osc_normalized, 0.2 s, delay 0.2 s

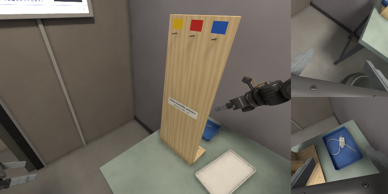R 652 -458 243, 64 24 -73, 35 -94 0, 110. L 463 421 131, 51 -56 -65, -60 -78 20, 110. Camera 138 -8 648, 84 -7 -54, -9 -100 0

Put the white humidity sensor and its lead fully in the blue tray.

[0.000, 0.000, 0.000, 0.000, 0.000, 0.000, -1.00, 0.000, 0.000, 0.000, 0.000, 0.000, 0.000, -1.00]
